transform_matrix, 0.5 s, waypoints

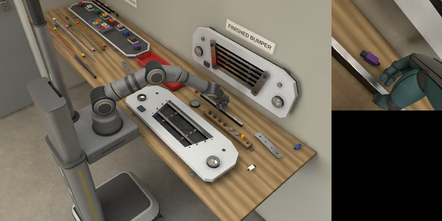R 634 -210 28, 0 1 -100, 100 2 0, 23, tips 12 22 104, 20 57 105, 5 57 105. Base. Camera -327 -948 1162, 44 56 -70, 79 -62 0
matrix: -0.016 1.000 -0.001 0.634 1.000 0.016 0.006 -0.210 0.006 -0.001 -1.000 0.028; gripper: 0.023; thumb: 0.012 0.022 0.104; index: 0.020 0.057 0.105; middle: 0.005 0.057 0.105
base: 0.000 0.000 0.000

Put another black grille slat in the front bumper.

matrix: -0.015 1.000 0.003 0.634 1.000 0.015 0.005 -0.210 0.005 0.003 -1.000 0.021; gripper: 0.016; thumb: 0.012 0.025 0.104; index: 0.020 0.053 0.105; middle: 0.005 0.052 0.105
base: 0.000 -0.001 0.000
